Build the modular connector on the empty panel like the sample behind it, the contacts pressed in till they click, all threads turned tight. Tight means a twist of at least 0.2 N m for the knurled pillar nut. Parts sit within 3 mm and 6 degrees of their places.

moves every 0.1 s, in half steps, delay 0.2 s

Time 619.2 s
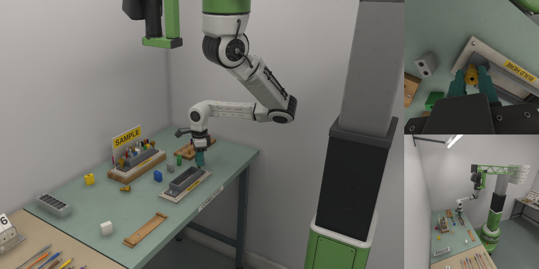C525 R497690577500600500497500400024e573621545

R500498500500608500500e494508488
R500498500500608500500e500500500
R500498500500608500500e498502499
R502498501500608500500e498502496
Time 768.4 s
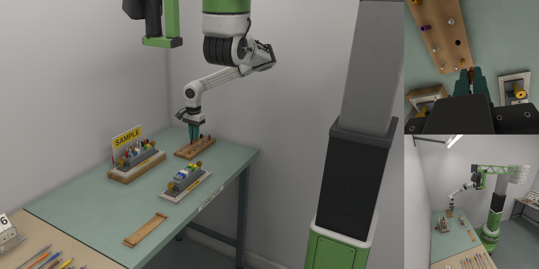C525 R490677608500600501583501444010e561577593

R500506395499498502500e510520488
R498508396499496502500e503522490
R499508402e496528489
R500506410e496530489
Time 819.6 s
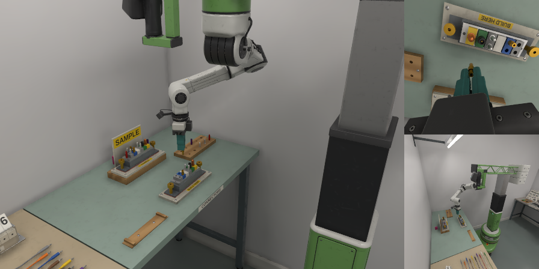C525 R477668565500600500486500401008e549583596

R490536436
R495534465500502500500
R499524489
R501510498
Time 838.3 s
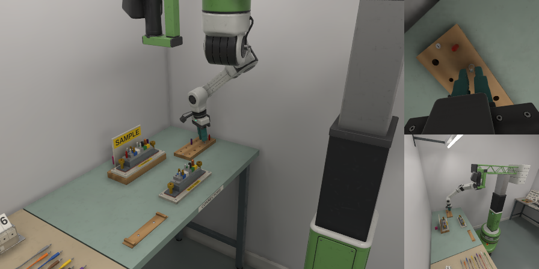C525 R501696643512599507554499416013e541583599

R500504500
hold
hold
R500498500500500500487
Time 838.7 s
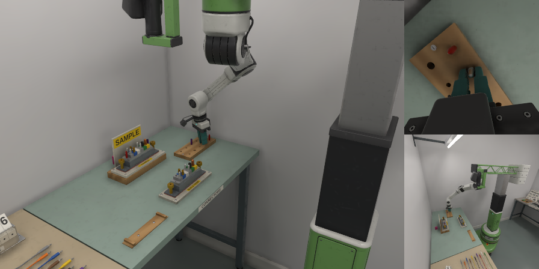C525 R501698643512599507554500416013e540585598

hold
hold
R500500500
hold
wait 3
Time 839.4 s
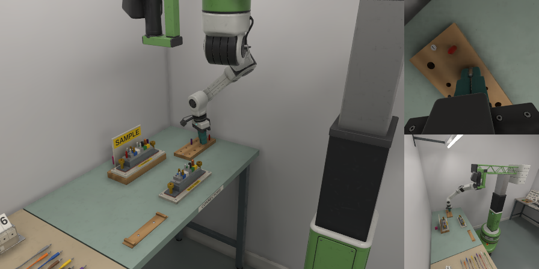C525 R501698643512599507554500416006e540585598

R500492500
R500478500
R499452494
R497424485
R491414467500502500500
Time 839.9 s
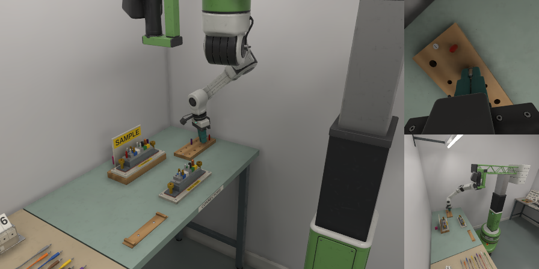C525 R500693643511599508554500416006e543580599

R482418442498506499500
R477434420498510499500
R474452405500510500500
R472468398499510502500e503472502
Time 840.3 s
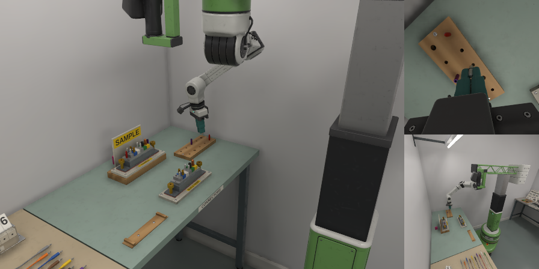C525 R497676631512599507550500414006e548565601

R470478394497510500500e498484503
R470486394498510499500e485494506
R470488394498510499500e479500507
R470488394500512500500e475510506
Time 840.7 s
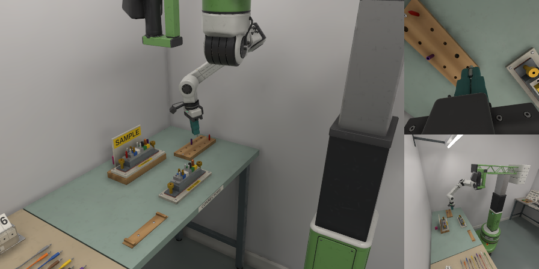C525 R491670609512599506544500410006e548560602

R468490393500512500500
R468490393500510500500
R468488395500510500500
R468488395499512502500
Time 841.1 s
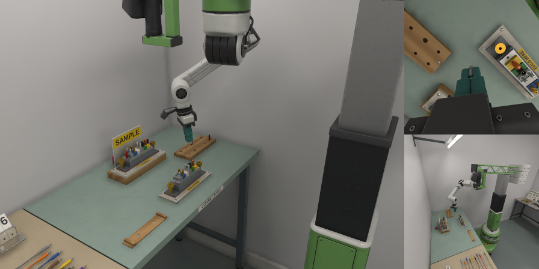C525 R484668585513599506536501407006e541563604

R468488393497512500500e450544501
R468494393498510499500e440556498
R470500394500510500500
R472520406500510500500
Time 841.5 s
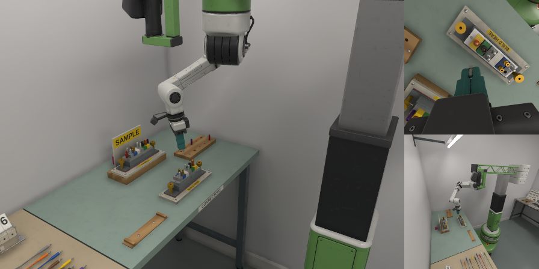C525 R477666562513599504529500404006e530572604

R479552430500508500500
R487564456500506500500
R493552479
R499530494500502500500
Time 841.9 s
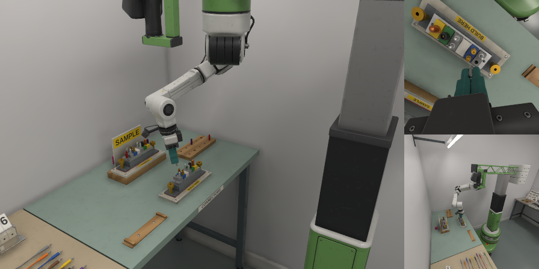C525 R472675546513599503523500403006e518586600

R501512498
hold
hold
hold
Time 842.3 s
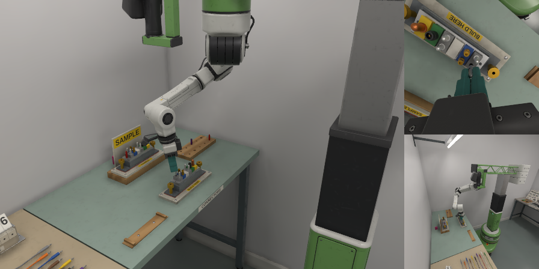C525 R472679545513599503522500402006e517589599

R499500502
R499504502
R500508500
R500508500
R500508500
R500508500
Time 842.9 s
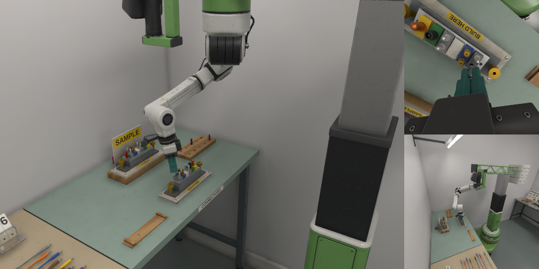C525 R472680546513599503522500402006e517589599

R500510500
R500510500
R500510500
R500508500e508510496
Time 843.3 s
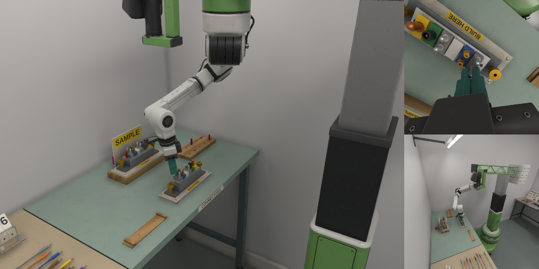C525 R472682546514599503522500402006e517591599

R500508500e508510496
R500510500e502506497
R500510500
R500510500
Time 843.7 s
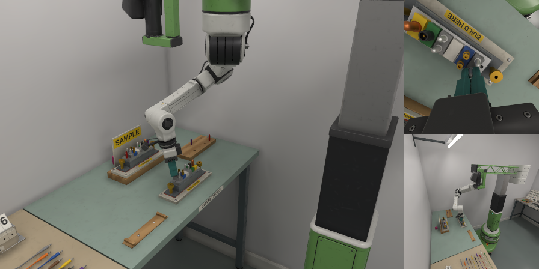C525 R472684546513599503522500402006e517592598

R500512500
R500516500
R500522500
R500526500
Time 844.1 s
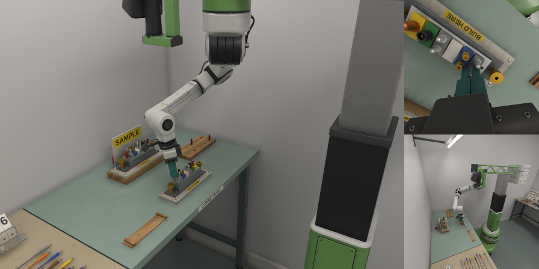C525 R472685546514599503522500402006e517592597

R500530500
R500534500
R500500500500500500500
R500500500500500503500
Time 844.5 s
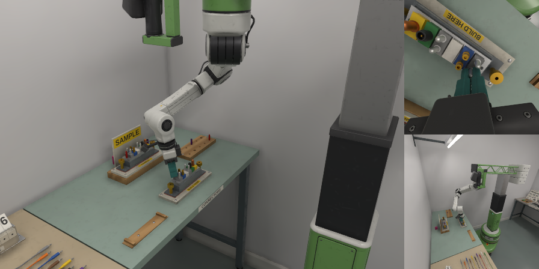C525 R472685546515599503522500402006e516593597

hold
hold
hold
hold
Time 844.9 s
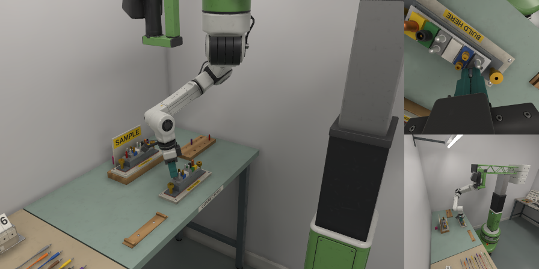C525 R472685546514599503522500402006e516592598

R500500500499500502510
R500500500499500502508
hold
hold
hold
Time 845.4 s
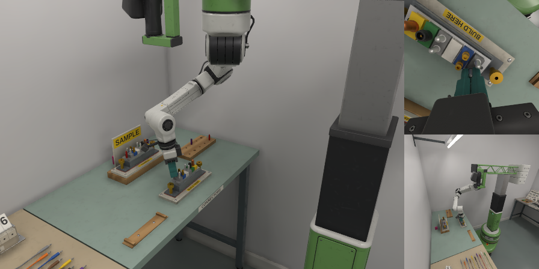C525 R472685546513599503522500402006e517592598

hold
R502498501
R502486501
R500466503
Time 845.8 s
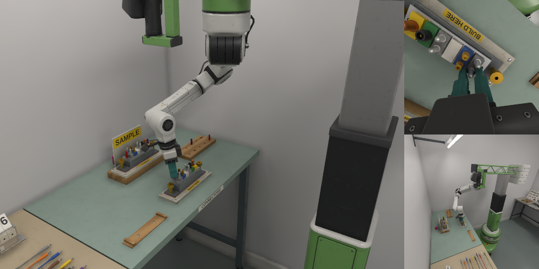C525 R472685546513599503522500402014e517592598

R499440507
R502422517e518454519
R508424545499498502500
R512438571499494502500
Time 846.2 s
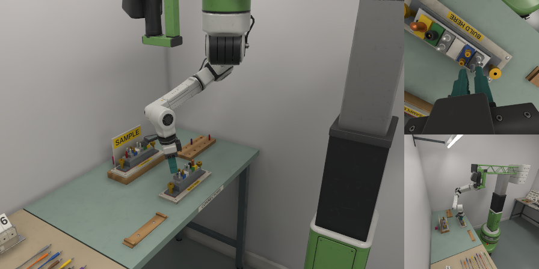C525 R472676547513599503522500402014e519585601

R514462591499490502500
R515486599498490503500
R517502603498490503500
R517512603499490504500
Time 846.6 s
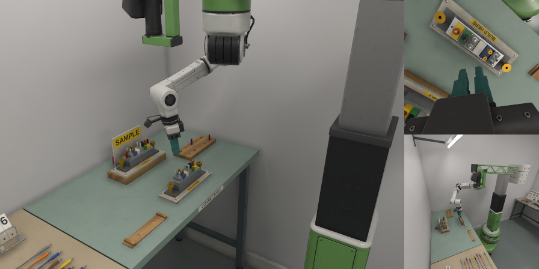C525 R475665563511599503527499404014e531570605

R516516602499490504500e552482493
R516518602499488504500
R517518601499488504500
R517518601499488504500
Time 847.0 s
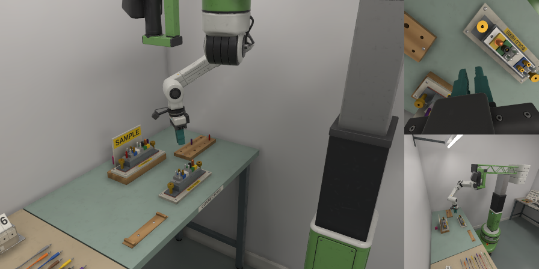C525 R478667586508600502534499406014e542564603

R516518602499488504500
R516518602499488504500
R516518602499490504500
R516518602499490504500
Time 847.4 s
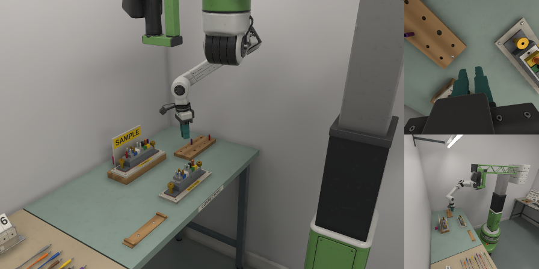C525 R482671608505600501542499409014e546564602

R515520599499488504500
R515526597499488504500
R514538585500490503500
R510548567500492503500
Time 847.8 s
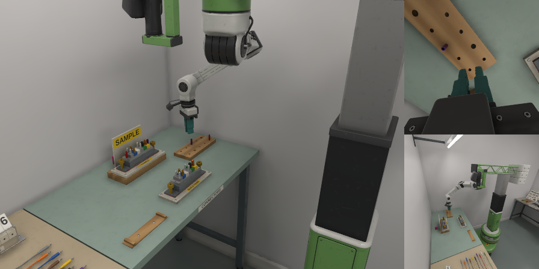C525 R485676630502600500549499413014e545571601

R506544538
R502534514502498501500
R499518502502498501500
R498506499
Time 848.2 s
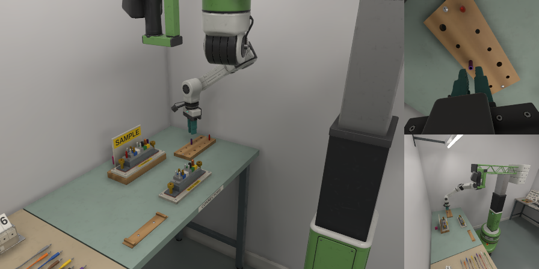C525 R487685642500600499553499415014e540580600

hold
hold
R500506500
R500514500
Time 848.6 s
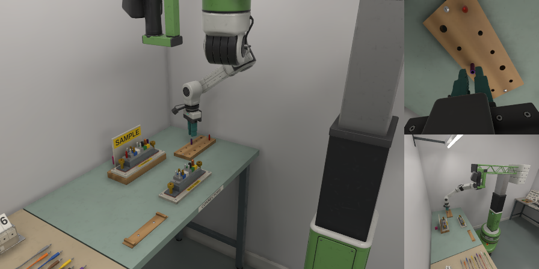C525 R487686642500600500554500416014e540580600

R498526499
R498534499
R501532498
R503520500
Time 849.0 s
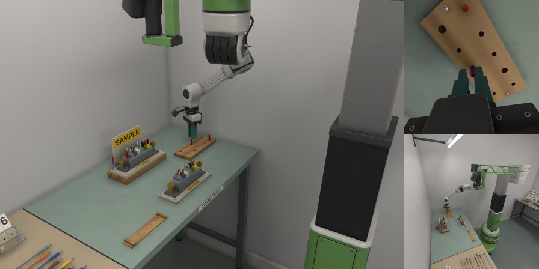C525 R487692642500600500554500416014e538584599

R500510500
hold
hold
hold
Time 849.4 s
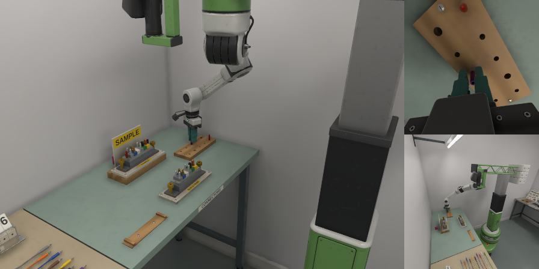C525 R487695642500600500554500416014e536586598

R501498498500500500486
hold
hold
hold
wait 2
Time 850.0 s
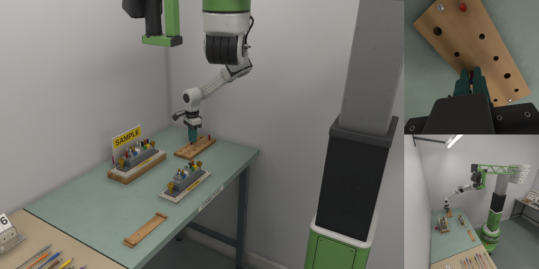C525 R487694642500600500554500416008e537586598

R500492500
R500476500
R500456487500498500500
R503440461500494500500
R508444432500488500500e554448502
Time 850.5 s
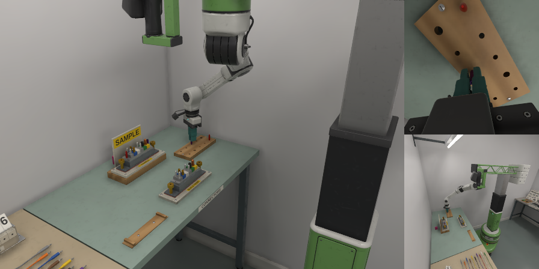C525 R487691642500600500554500416008e539582599

R510466408498484499500e553460494
R509484392498482499500
R509492387498480499500
R509494387499478502500
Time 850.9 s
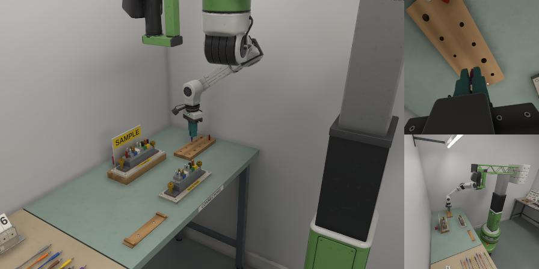C525 R489681626500600501562500421008e550572599

R509494387499478502500
R510494388498478499500
R510496388498478499500e507498498
R509496389498480499500e505508497
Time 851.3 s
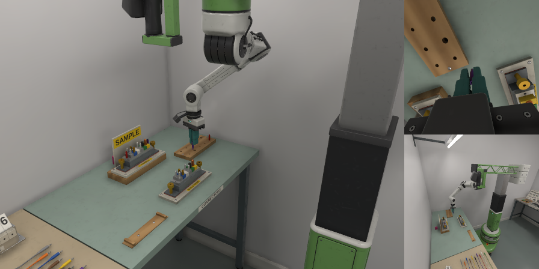C525 R491680601500600501574501432008e554568599

R510494395498482499500e502512497
R506494413500486500500
R505496440500492500500
R503498467500496500500
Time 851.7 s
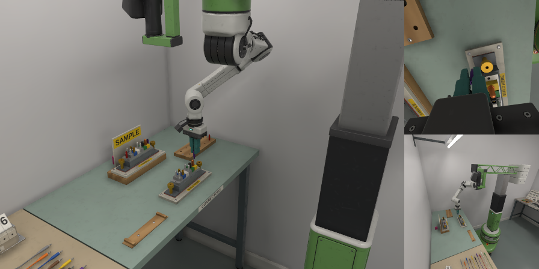C525 R493679578500600500583500444008e555570598

R501500486
hold
hold
hold
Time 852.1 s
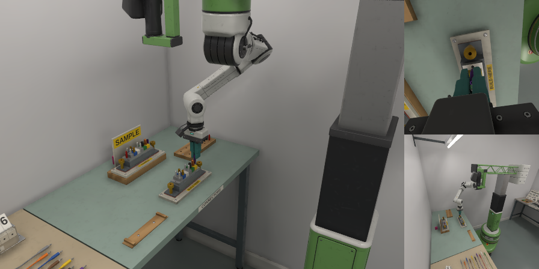C525 R493679572500600500584500446008e555571598

hold
R500504500
R500508500
R500508500
R500508500
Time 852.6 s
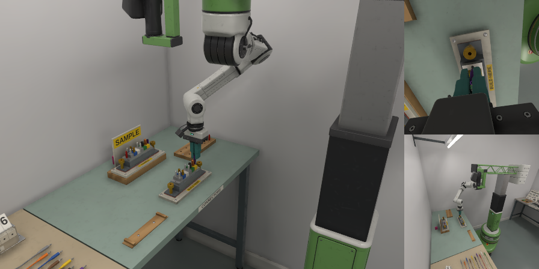C525 R493680572500600500584500446008e555572597

R500508500
R500508500
R500508500
R500510500
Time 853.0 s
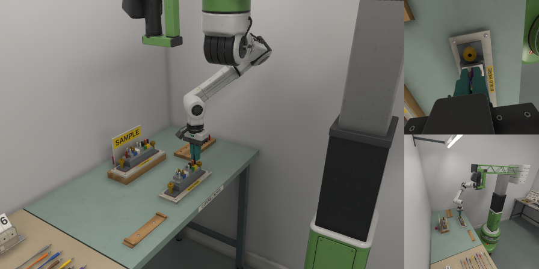C525 R493682572500600500584500446008e554573597

R500510500
R500508500
R500508500
R500510500
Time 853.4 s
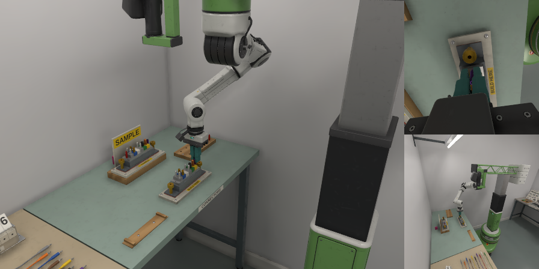C525 R493684572500600500584500446008e554575597

R500510500
R500508500
R500500500
hold
hold
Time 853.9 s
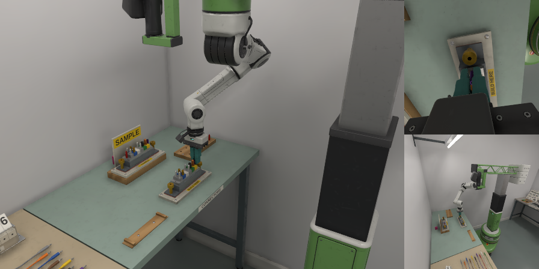C525 R493685572500600500584500446008e554575597

hold
hold
hold
R500500500500500500510
R500500500500500500506
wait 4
R500494500
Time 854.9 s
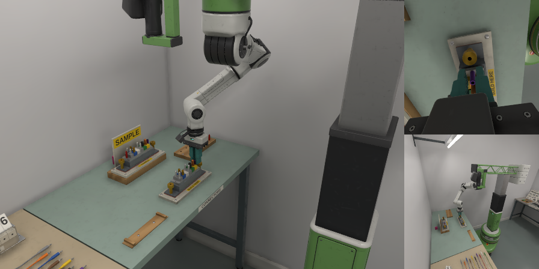C525 R493685572500600500584500446016e554575597

R500482500
R501466508
R505450532501500498500
R511450560
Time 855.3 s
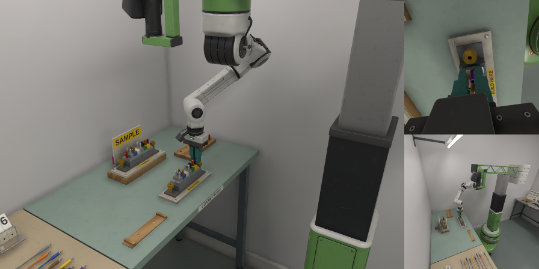C525 R493682572500600500584500446014e554572598

R515476587502500497500e516452502
R517500603504502498500e527492488
R519512607504502498500e526508487
R522516607505502497500e511510493
